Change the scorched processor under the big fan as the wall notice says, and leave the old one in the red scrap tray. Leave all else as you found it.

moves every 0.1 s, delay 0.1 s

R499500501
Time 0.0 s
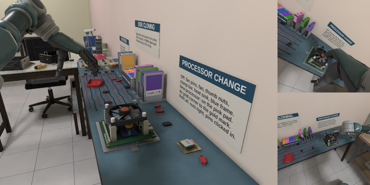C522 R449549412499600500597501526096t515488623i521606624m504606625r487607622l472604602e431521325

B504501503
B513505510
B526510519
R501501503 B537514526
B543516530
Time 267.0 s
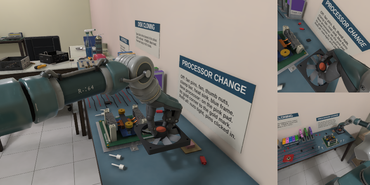C522 R515579377500600499578500563034t515523624i524572625m506573625r490542556l478541551e436531305

R465494547
R465497547
R465499546e511497515
R465499546e514495518
R469500541
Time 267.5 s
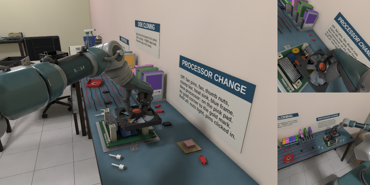C522 R497577401500600499577501563034t515523624i524572625m506573625r489542556l478542551e441530310

R474501534
R482503522
R490504512
R496504504
R498502501
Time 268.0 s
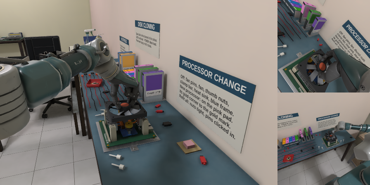C522 R487578413500600499578501563034t515523624i524572625m506573625r489542556l478542551e446529317

hold
hold
R499501500500501499500
R498503500499502498500
R498505500
R499506501
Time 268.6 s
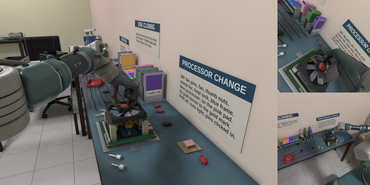C522 R487580413501600499578500562034t515523624i524572625m506573625r489543556l478542551e446530318

R499506501
R499505501
Rt503520495m500490497r500501500
hold
hold
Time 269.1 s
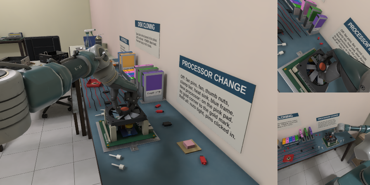C522 R487582413501600499578500562035t515523624i524572625m506573625r490543556l478542551e446531318

R499500500t501510498i499495499m500495498
Rt499500500i500499500m499500500r500499500
Rt500499500i500501500m500501500
Rt500499500i500502500m500502500
Rt500498500i500502500m500502500
Rt500498500i500503500m500503500
Rt500491500i500507500m500506500r500499504l501499503
Rt500490500i500507500l500499503
Rt500490500i499506500r500499507l501498506
Rt500493500i500502500r500499505l500499503
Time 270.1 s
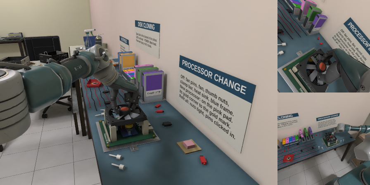C522 R487582413501600499579500562051t515514624i524580625m506580625r490541559l478541553e446531318

R498497501t500499500i500501500r500499505
R498493501t500503500r500500502l500500502
R499487499i500499500r500500502
R499481496501499501500
R500480489502497503500l501500502
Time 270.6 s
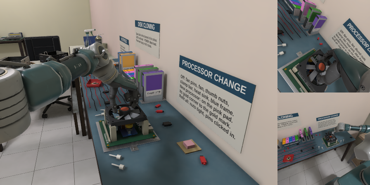C522 R487580413501600498579500562055t515511624i524582625m506581625r490540565l478540557e446530318

R500486479504493505500
R500493472505491507500
R500496471506491508500
R500497477505493507500
R500498485504495505500
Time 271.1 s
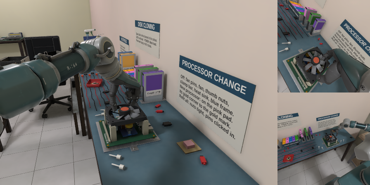C522 R487574402491599505571503570054t515512624i524581625m506581625r490540566l479540559e439530308

R500499492
hold
R499499500500500500500
hold
hold
Ri500501500m500499500
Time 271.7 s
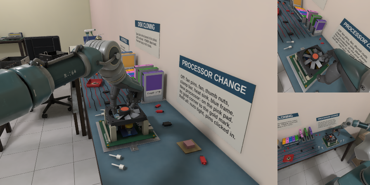C522 R488573398486599508568503574054t515512624i524581625m506581625r490540566l479540559e436530305

Rt500494501i498507501m499490497
Rt500486501i495516501m499471479
Rt500480499i494518499m500465460
Rt500482498i494516497m501476457
Rm501491475
hold
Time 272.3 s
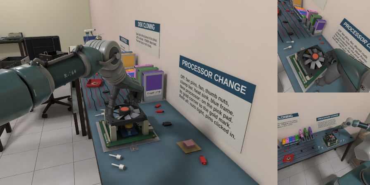C522 R488573398486599508568503574065t515493624i518601625m506544587r490540566l479540559e436530305

Rm500500495
Rm500501496
R498500498500499500500t500505502i499495502
R499500493501498501500t500511502i499489502
R500501483503496504500t500511501i499489501
